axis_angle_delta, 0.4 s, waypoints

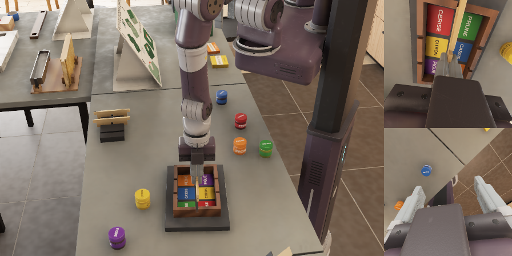R 317 -146 1082, 0 0 -100, 0 -100 0, 94. L 102 453 879, -3 5 -100, 86 51 0, 5. Base. Camera -352 1262 1707, 41 -71 -58, -87 -49 -1

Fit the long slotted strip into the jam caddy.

right position: 0.0 0.0 0.0
left position: 0.3 -0.2 -0.1; rotation: -0.84 -0.55 -0.01 3.6; gripper: 0.0
base: 0.0 0.0 0.0
